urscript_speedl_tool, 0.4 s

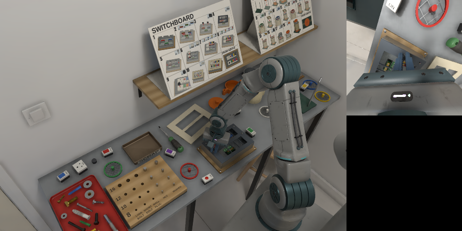R 192 1108 801, 0 100 0, -94 0 33, 7. Base. Camera 1182, 0 74 68, 100 0 0

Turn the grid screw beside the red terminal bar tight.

speedl(in_tool([0.002, -0.001, 0.000, 0.01, 0.00, 2.06]), a=5)
rq_move(254)
set_base([0.000, 0.000, 0.000])
